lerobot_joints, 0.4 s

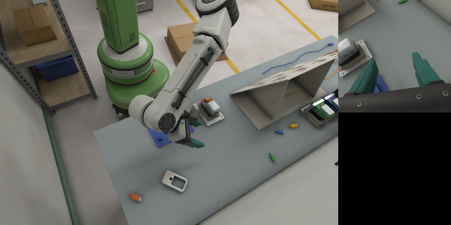R joints 21 102 121 66 -78 -99 49, 816 -329 894, 49 55 -67, 74 -67 -1, 67. Torso joints 330. Camera 926 -626 1499, -33 40 -85, 70 71 7
{"j1.pos": 20.6, "j2.pos": 102.1, "j3.pos": 121.0, "j4.pos": 66.0, "j5.pos": -78.1, "j6.pos": -99.2, "j7.pos": 49.4, "grip.pos": 72, "t1.pos": 329.6}

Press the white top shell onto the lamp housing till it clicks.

{"j1.pos": 30.6, "j2.pos": 97.4, "j3.pos": 121.7, "j4.pos": 50.5, "j5.pos": -71.0, "j6.pos": -88.8, "j7.pos": 65.6, "grip.pos": 81, "t1.pos": 329.6}
